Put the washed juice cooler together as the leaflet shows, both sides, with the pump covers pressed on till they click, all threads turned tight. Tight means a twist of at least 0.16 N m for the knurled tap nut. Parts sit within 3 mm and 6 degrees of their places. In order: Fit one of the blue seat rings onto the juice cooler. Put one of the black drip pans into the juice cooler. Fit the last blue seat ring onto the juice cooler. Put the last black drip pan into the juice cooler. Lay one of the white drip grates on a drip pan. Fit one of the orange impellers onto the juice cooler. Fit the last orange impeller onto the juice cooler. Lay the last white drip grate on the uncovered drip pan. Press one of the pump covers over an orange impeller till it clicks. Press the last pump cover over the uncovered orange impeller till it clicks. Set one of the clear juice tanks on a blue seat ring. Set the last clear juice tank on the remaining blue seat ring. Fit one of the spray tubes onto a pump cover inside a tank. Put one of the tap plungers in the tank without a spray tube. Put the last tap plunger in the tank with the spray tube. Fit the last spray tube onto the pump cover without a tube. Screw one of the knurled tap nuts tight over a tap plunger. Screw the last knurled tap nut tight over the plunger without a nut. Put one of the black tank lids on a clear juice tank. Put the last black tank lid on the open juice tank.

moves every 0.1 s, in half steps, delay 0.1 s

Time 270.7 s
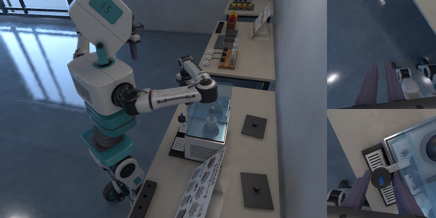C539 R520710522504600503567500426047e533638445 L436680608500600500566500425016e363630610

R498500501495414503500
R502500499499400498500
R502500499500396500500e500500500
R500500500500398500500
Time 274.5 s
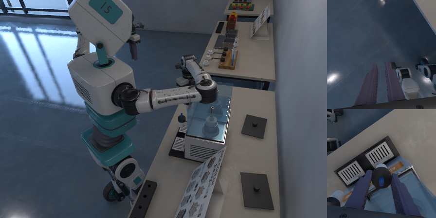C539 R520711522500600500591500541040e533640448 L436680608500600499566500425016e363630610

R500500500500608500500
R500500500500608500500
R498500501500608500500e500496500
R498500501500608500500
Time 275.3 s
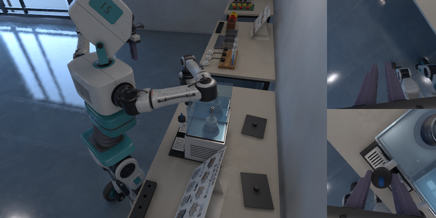C539 R520711522500600500533500406040e532638448 L436680608500600499566500425016e363630610

R500500500500610500500
R500500500500610500500
R500500500500608500500
R500500500500608500500e499492498
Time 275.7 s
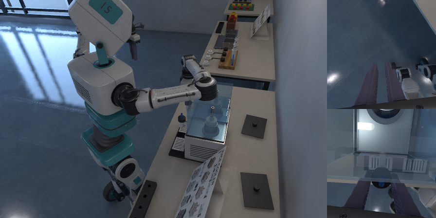C539 R520711522500600500452500412040e532637448 L436680608500600499566500425016e363630610

R500500500500600500510
R500500500500562500507
hold
hold
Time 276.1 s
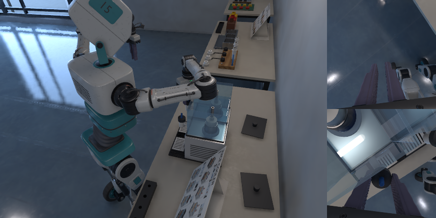C539 R520711522500600500411500454040e532636448 L436680608500600499566500425016e363630610

R500500500500500500500
hold
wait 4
R500500500500454500500
R500500500500408500500e500502500
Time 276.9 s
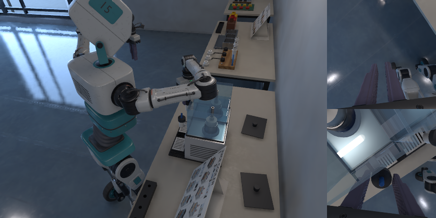C539 R520711522500600500411500454047e532636448 L436680608500600499566500425016e363630610

R500500500500394500500
R500498500500392500500
R500500500500392500500e500502500
R500500500500392500500
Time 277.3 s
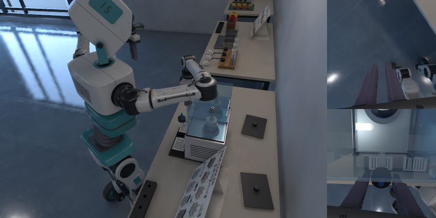C539 R520711522500600500468500405047e532637448 L436680608500600499566500425016e363630610

R500500500500392500500
R500500500500392500500e500502500
R500500500500392500500
R500498500500392500500
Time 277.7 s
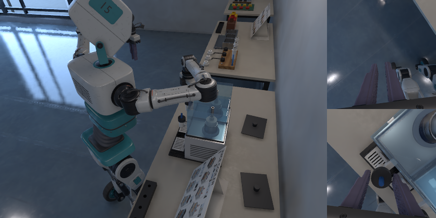C539 R520711522500600500548500412047e533638448 L436680608500600499566500425016e363630610

R500500500500392500500
R500500500500392500500e500500500
R500500500500392500500
R500498500500392500500
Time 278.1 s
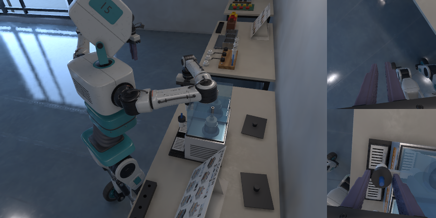C539 R520711522500600500597500477047e533639448 L436680608500600499566500425016e363630610

R500500500499392498500e501504502
R500500500499392498500
R500500500500392500500
R500500500500392500500e500502500
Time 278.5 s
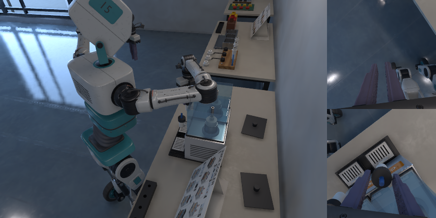C539 R520711522500600500583500556047e533640448 L436680608500600499566500425016e363630611

R500500500500392500500
R500498500500392500500
R500500500500392500500e499496498
R500500500500392500500
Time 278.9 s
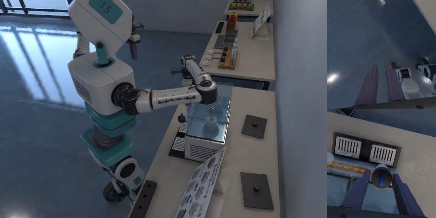C539 R520711522500600500514500599047e533641448 L436680608500600499566500425016e363630610

R500498500500392500500
R500500500500400500489
R502500501500438500500
R500500500500478500500
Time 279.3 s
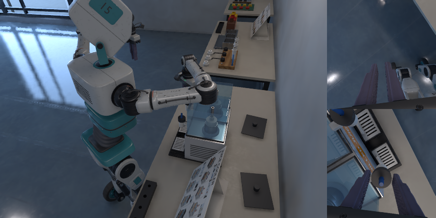C539 R520711522500600500438500579047e533642448 L436680608500600499566500425016e363630610

hold
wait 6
R498502499
hold
hold
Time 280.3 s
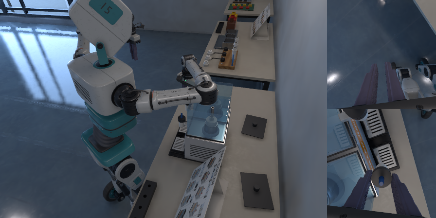C539 R520710522500600500431500572041e533642448 L436680608500600499566500425016e363630610

hold
R499502498500546500500e500496500
R499502498500594500500
R499502498500608500500e499492498
R500502500500608500500
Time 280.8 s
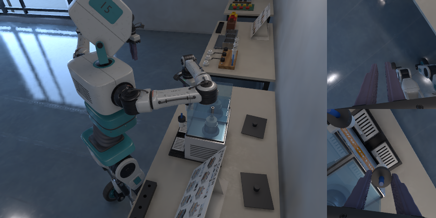C539 R520711522500600500460500591041e533641448 L436680608500600499566499425016e363630611

R500502500500610500500
R500502500500610500500
R499502498500608500500e499492498
R499502498500608500500
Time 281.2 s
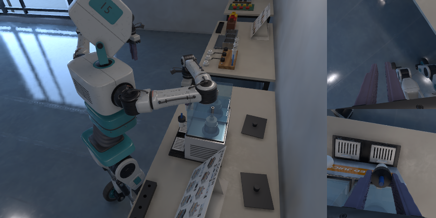C539 R520711522500600500541500591041e533641448 L436680608500600499566500425016e363630610

R500502500500608500500
R500502500500608500500
R500502500500608500500e499492498
R500502500500608500500
